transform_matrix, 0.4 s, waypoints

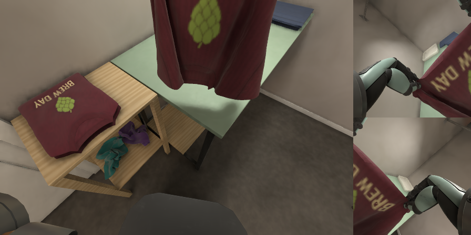R 565 -94 451, 38 3 -93, 92 5 38, 0, tips 11 22 104, 17 33 102, 3 36 104. L 570 104 449, 37 -4 -93, -92 10 -37, 0, tips 14 -25 103, 18 -36 103, 4 -34 104. Base. Camera 182 11 476, 52 11 -85, 15 -99 -3
right matrix: -0.059 0.924 0.378 0.565 0.998 0.054 0.026 -0.094 0.004 0.379 -0.925 0.451; gripper: 0.000; thumb: 0.011 0.022 0.104; index: 0.017 0.033 0.102; middle: 0.003 0.036 0.104
left matrix: -0.112 -0.923 0.369 0.570 -0.994 0.105 -0.040 0.104 -0.002 -0.371 -0.928 0.449; gripper: 0.000; thumb: 0.014 -0.025 0.103; index: 0.018 -0.036 0.103; middle: 0.004 -0.034 0.104
base: 0.000 0.000 0.000

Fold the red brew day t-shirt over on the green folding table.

right matrix: 0.064 0.923 0.379 0.542 0.998 -0.058 -0.029 -0.064 -0.004 0.380 -0.925 0.443; thumb: 0.016 0.052 0.091; index: 0.014 0.020 0.093; middle: 0.005 0.028 0.098
left matrix: -0.234 -0.903 0.360 0.577 -0.972 0.218 -0.085 0.128 -0.002 -0.370 -0.929 0.442; thumb: 0.016 -0.053 0.091; index: 0.015 -0.019 0.094; middle: 0.004 -0.028 0.099
base: 0.000 0.000 -0.001
